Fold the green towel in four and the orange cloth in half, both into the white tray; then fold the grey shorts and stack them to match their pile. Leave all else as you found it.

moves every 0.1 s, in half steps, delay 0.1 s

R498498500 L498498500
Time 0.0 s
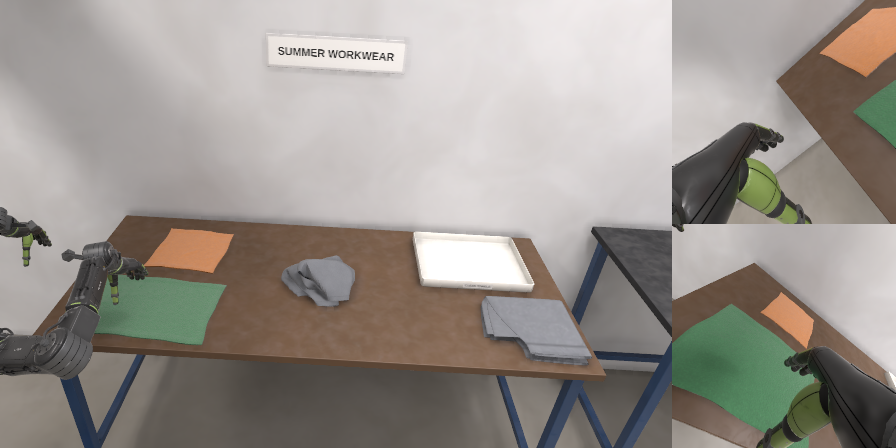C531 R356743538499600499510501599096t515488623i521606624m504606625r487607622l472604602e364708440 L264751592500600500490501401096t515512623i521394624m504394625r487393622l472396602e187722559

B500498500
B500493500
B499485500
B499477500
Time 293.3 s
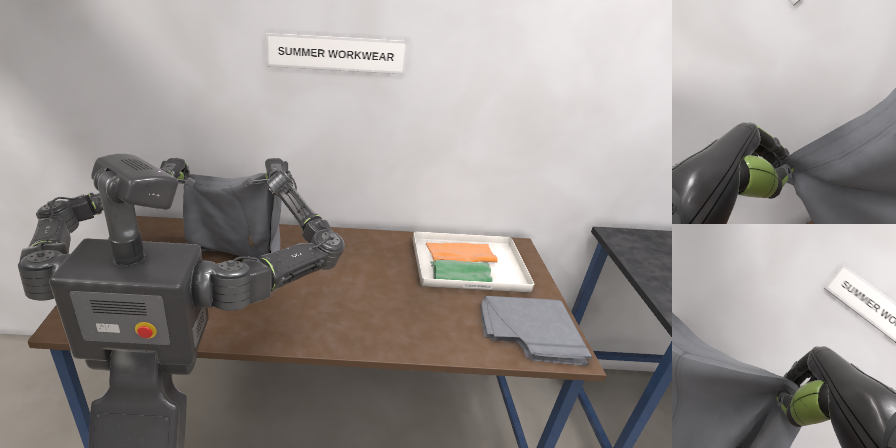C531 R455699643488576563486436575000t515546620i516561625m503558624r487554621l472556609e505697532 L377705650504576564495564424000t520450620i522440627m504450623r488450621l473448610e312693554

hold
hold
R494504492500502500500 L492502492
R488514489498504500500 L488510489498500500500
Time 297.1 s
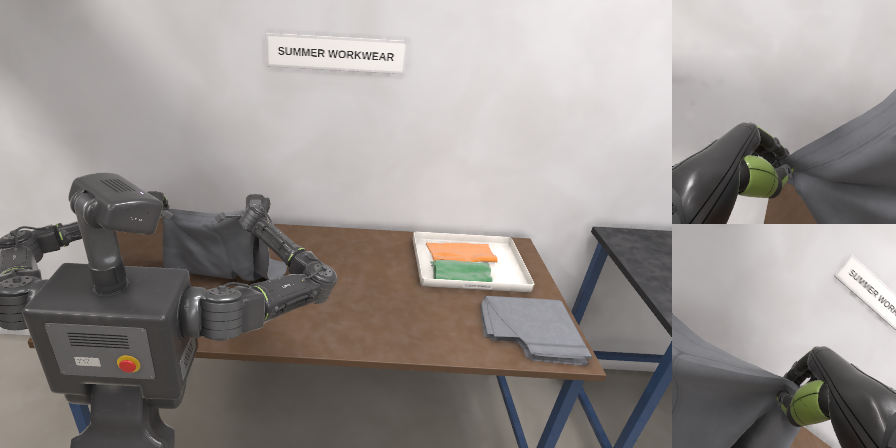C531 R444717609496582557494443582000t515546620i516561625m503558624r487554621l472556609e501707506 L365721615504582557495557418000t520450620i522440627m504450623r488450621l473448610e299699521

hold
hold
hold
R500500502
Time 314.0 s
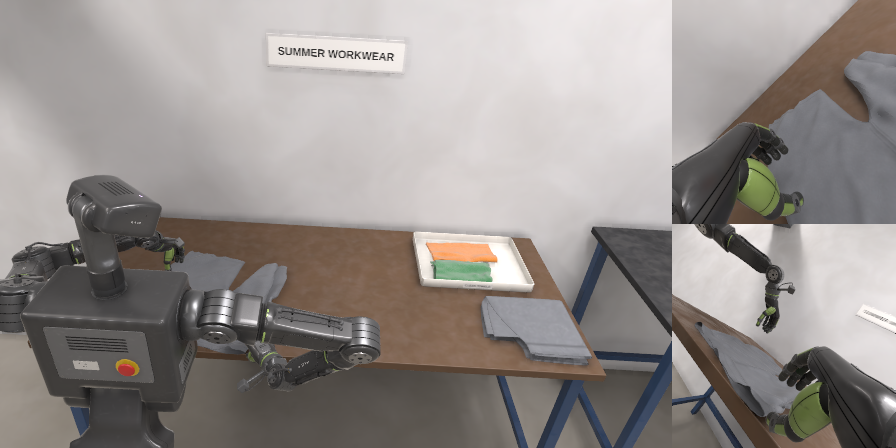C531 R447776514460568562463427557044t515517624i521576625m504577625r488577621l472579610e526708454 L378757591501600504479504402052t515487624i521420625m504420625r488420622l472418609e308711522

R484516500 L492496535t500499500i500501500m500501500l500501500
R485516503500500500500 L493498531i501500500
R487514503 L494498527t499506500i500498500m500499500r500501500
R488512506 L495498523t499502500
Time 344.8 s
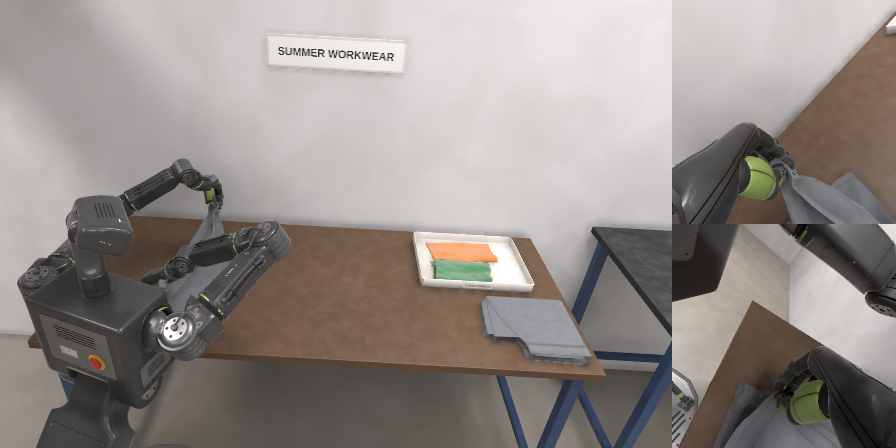C531 R375761544490599503405489528000t516543623i522557625m504555624r488552621l472553610e469683519 L407730642511599502463506407000t510447617i521444625m503441626r487449622l473447609e331710582

R499500494500496498500 L542496495499498498500
R499500494500496498500 L544498496499498498500
R498502491500494498500 L542498497
R497504493500494500500 L537498498501500496500
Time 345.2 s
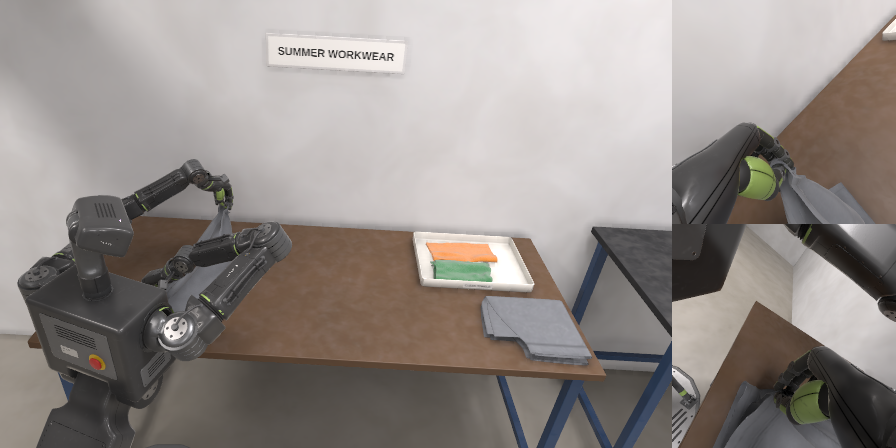C531 R375762544491600503404491525000t516543623i522557625m504555624r488552621l472553610e469685519 L417730642512599501464505407000t510447617i521444625m503441626r487449622l473447609e340709580

R497504493500494500500 L531500497499500496500
R496504493499492498500 L521504499499498496500
R496504491499490498500t502517492i498487495m500495498 L510506500497498493500
R494506492500488498500t502521490i498485494m500494498 L501520502496500489500
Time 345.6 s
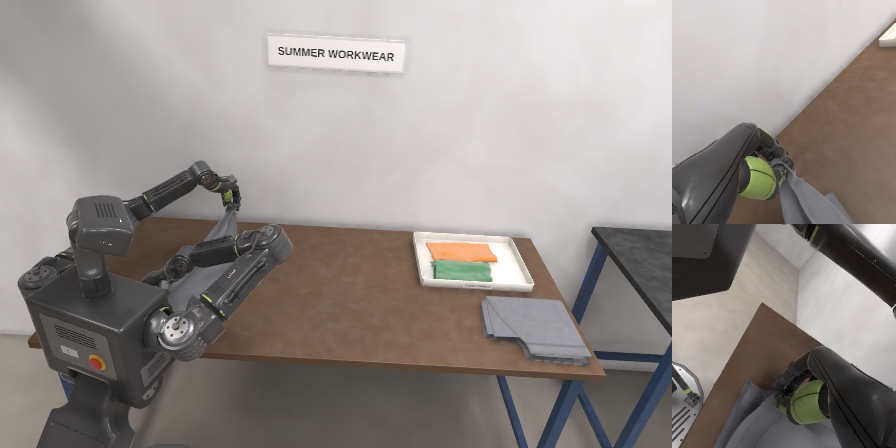C531 R375763543492600502402491519000t516543623i521557625m504555624r488552621l472553610e469688520 L422731641515599500465505407000t510447617i521444625m503441626r487449622l473447609e345709578

R491508494500486498500t503525487i498482493m500493497 L497534503497500487500
R487510493499484498500t504528485i499480492m501492497 L495540503497500487500
R488510491499484498500t505532481i499478490m501491496r500499500 L491538502495500487500
R487510493499486498500t506534480i499477489m501490496l500499500 L477530503495500485500
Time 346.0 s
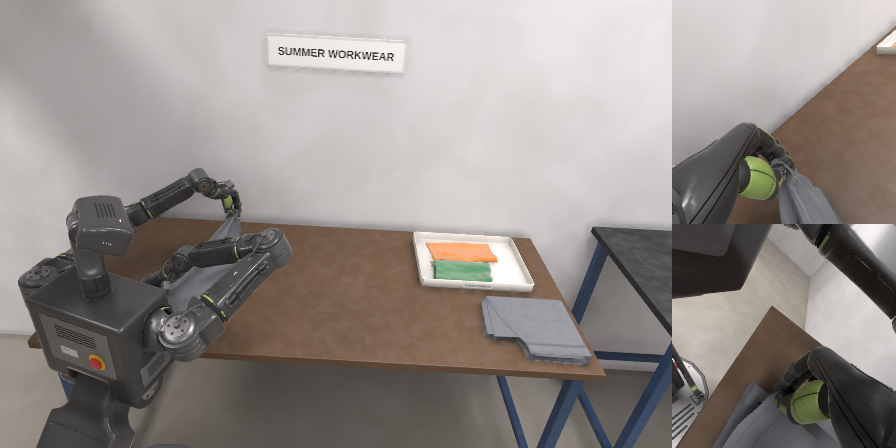C531 R373765542493600501401493508000t516543623i522556626m504554624r488551621l472553610e469693523 L422740642524597496465505407000t510447617i521444625m503441626r487449622l473447609e340717580

R487508493499486498500t505534479r500498500 L462524504498500483500
R485508492499486498500 L445520506498498483500t510479488e428534510
R485508494500486498500t505534479l500499500 L435518507498498483500
R487508495500486498500 L430518508497500485500i498521490
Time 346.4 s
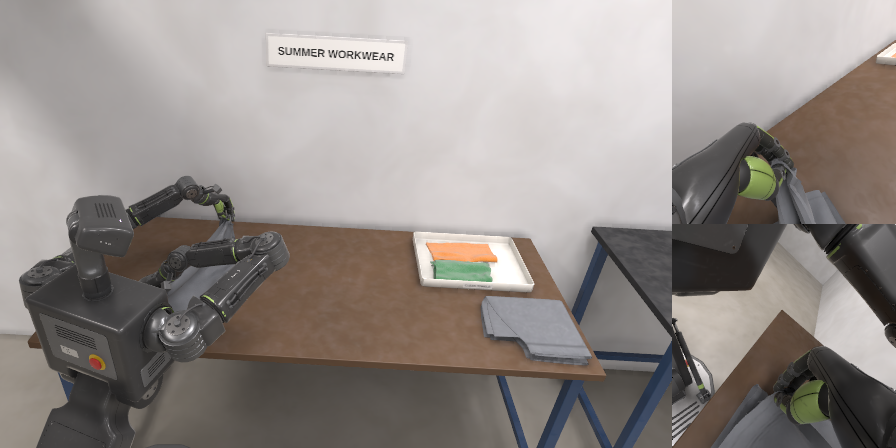C531 R370767541495600500400495498000t516544623i522556626m503554624r488550621l472552610e466697527 L412745644536593495467508406000t510446617i521444625m503441626r487449622l473447609e325724582

R489508495501488496500 L433522507495500485500m502515493
R489508495500488498500t504528485i497481491m501492496 L441522505495498485500
R489508495500488498500t502521490i498485494m501494497 L450524503497498487500t509479487r500501500l500501500
R491508496500488498500t501514494i495489496m501496498 L456526502497498487500i495517492
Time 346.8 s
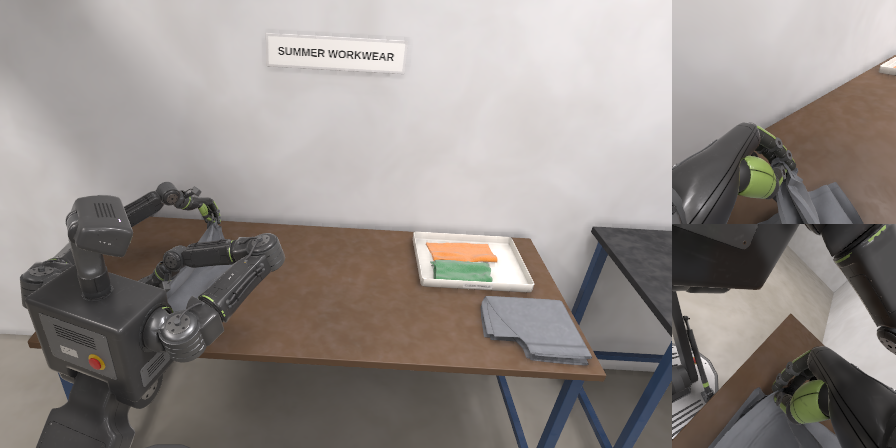C531 R368769541496600500401496489000t516545622i528554625m503555625r488550621l472552610e464701529 L400750645546589493468509406000t511446618i524448624m504441627r487449622l473447609e312732581

R493508496501488496500 L460526503497500487500
R493508496500488498500 L465526502498500489500
R493508496500488498500e488508509 L469526501498498489500
R495508497500490498500 L473524500498498491500t509478487r500501500
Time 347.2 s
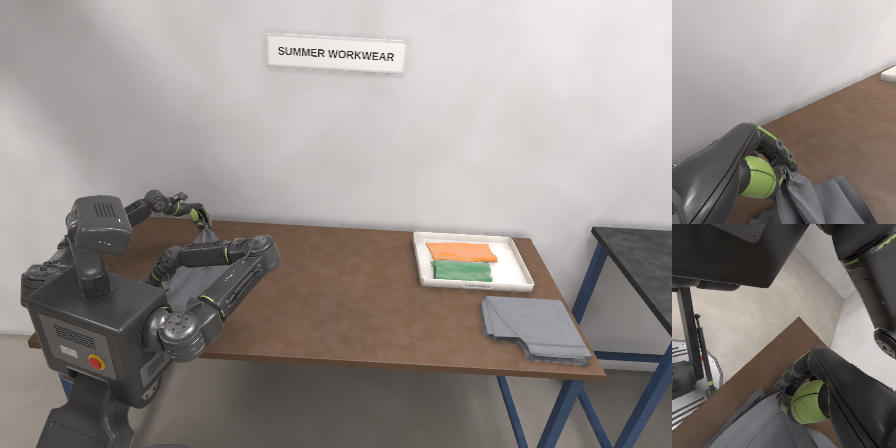C531 R366771541498600500402498480000t513545622i521556626m503556625r488550621l472552610e460703532 L392756646553584492470510405000t511446618i525451623m504440627r487450622l473448609e303738578

R494506499500492498500 L475522500498500491500
R495504497500492498500 L477518501498500491500m501517493
R497504497500494498500 L482516500497500493500m501517492
L490508500l500501500
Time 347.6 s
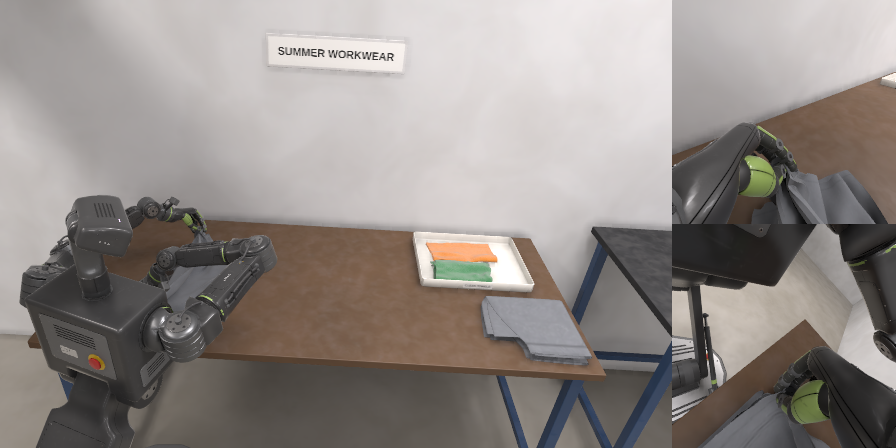C531 R365773541500600500403500474000t513545622i521556626m503556625r488550621l472552610e458705533 L387760647558581491471510405000t511445618i525450623m504440627r487450622l473448609e299742576

hold
hold
hold
hold
hold
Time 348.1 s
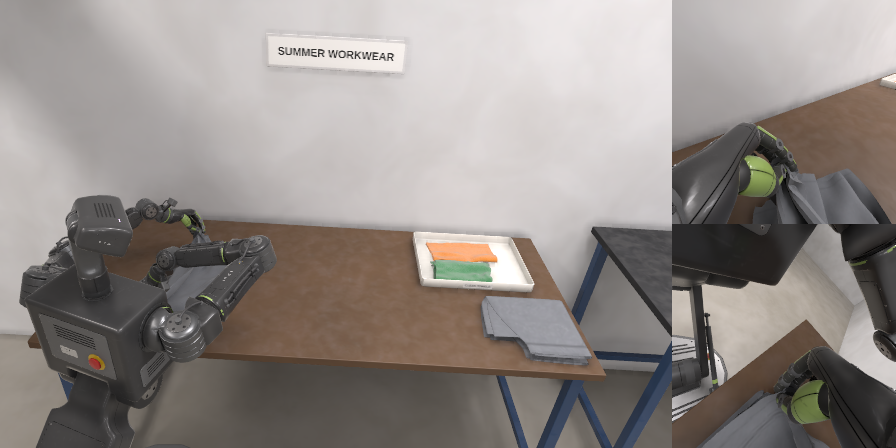C531 R365773541500600500403500474000t513545622i521556626m503556625r488550621l472552610e458705533 L387761647558581491471510405000t511445618i525450623m504440627r487450622l473449609e298742575

hold
R505492497 L507490496502500500500
R507488496500502502500 L512482494505502503500
R512486494500506502500 L513478495507504506500
R513484495500506502500 L516476493505504505500
R513484497502506500500 L518476494505504505500
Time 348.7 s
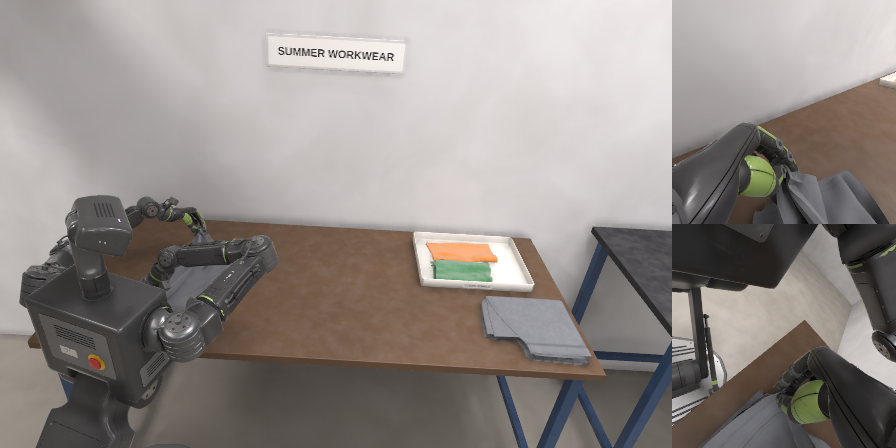C531 R367771541499600500403499477000t513545622i521556626m503556625r488550621l472552610e461703532 L389758647556582492469513406000t511445618i525450623m504440627r487450622l473449609e300740577

R515484495500506500500 L520474494507504506500e512480509
R517482496500506502500 L520474494508504508500
R518480494500508502500 L522472493508504508500
R520480494500508502500 L527472492508504508500
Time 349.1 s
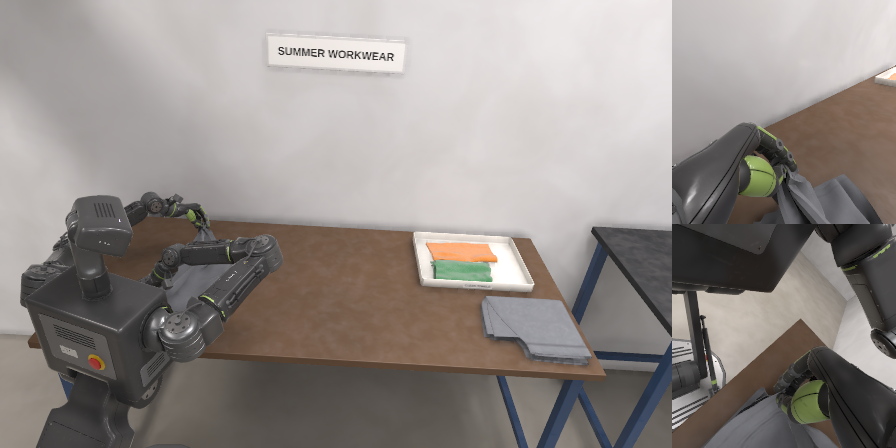C531 R370767540498600500402498481000t513545622i521556626m503557625r488550621l472552610e465701529 L392753646552585495466515407000t511445618i525450623m504440627r487450622l473449609e303736578

R522482495500508502500 L528470492509504506500
R524482493500508502500 L528470492508506508500
R526480494500510502500 L531470491510506509500
R526480494500510502500e529486474 L533472489510506509500
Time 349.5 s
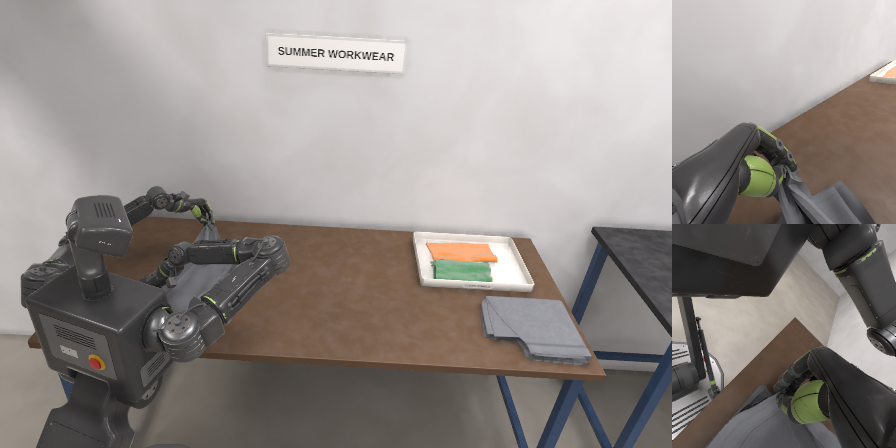C531 R374764539497600500401497488000t513545622i521556626m503557625r488550621l472552610e471699524 L398748645547588498461519410000t511445618i525450623m504440627r487450622l473449609e308733580

R526482494501508502500e527486473 L536474488510506509500
R528484492500508502500 L535474490510506509500
R530486493500510502500 L537476490510506509500
R533486491500510502500 L540478489512506509500
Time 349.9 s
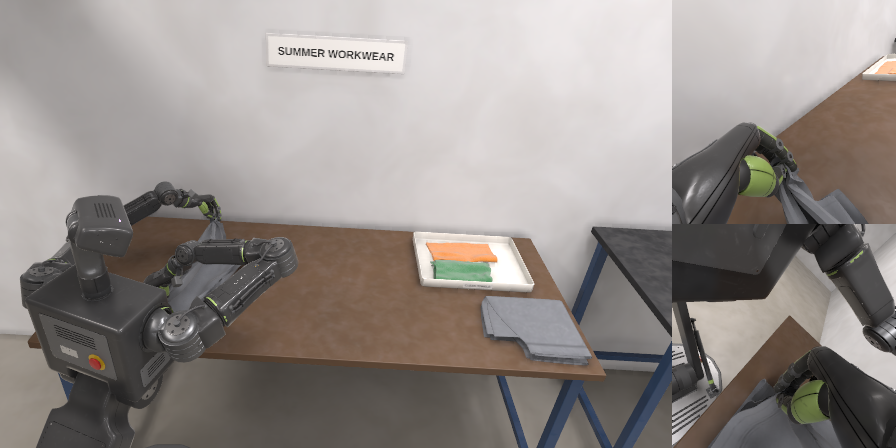C531 R380760539495600500400495494000t513545622i521556626m503557625r488550621l472552610e477697518 L406743643541591503456523413000t511445618i525450623m504440627r487450622l473449609e315729582

R535488492500510502500 L544480488513506507500
R540488489500508500500 L551480485513506505500
R544488488500508500500 L555482482514506503500
R548488487500508502500e539502447 L560482479516506504500
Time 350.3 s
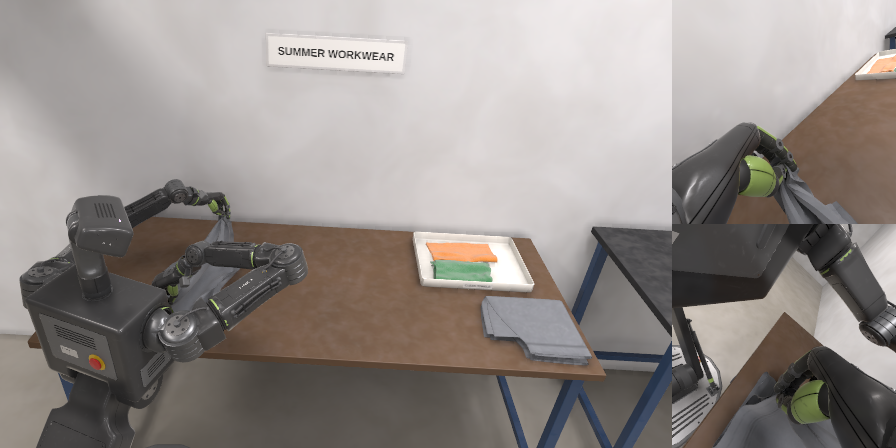C531 R388758537494600500400494501000t513545622i521556626m503557625r488550621l472552610e484698509 L416739641537592509451528418000t511445618i525450623m504440627r487450622l473449609e323726582

R553488486500508502500 L564484480516506504500
R553490484500508500500 L567484479514506503500
R553490484500508500500 L567484477514506503500e555482494
R551490483500508500500 L565484478514506501500e551480493
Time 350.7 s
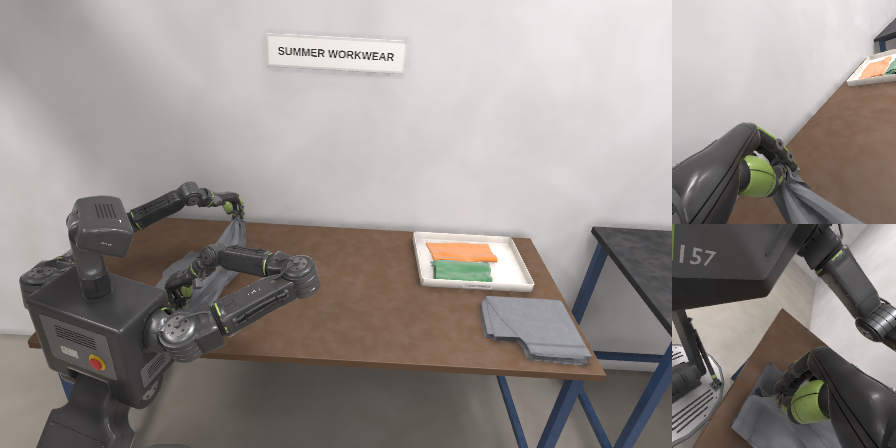C531 R399756534493600501401493508000t513545622i521556626m503557626r488550621l472552610e492699496 L430736637535592517446535423000t511445618i525450623m504440627r487450622l473449609e334723581

R549492483500508500500 L560488479514504501500
R542492485500508500500 L554488480514504501500
R538492488500508502500 L550488481514506503500
R531494489498508500500 L540492487514506503500
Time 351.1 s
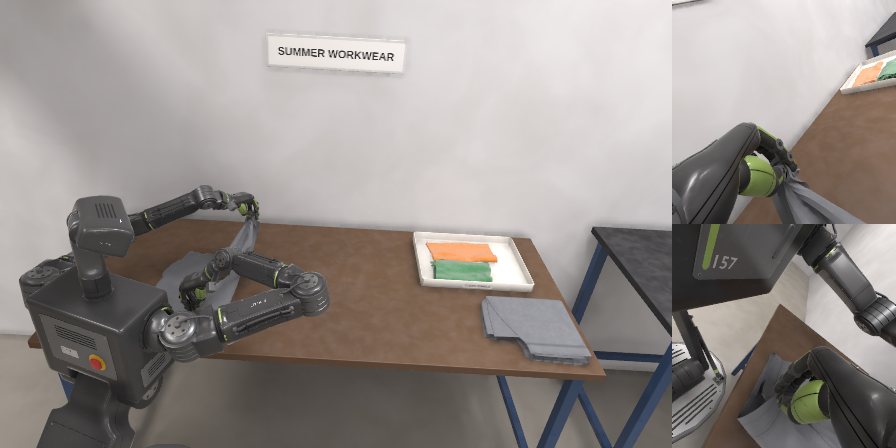C531 R410754531492600502401492514000t513544622i521556626m503557626r488550621l472551610e498702484 L443734633534591525442541429000t511445618i525451623m504440627r487450622l473449609e344721579

R523496491498508500500 L529494488514506503500
R514496493500508500500 L518494492512506501500
R507496496500506500500 L510494494510504500500
R500498498 L500500498
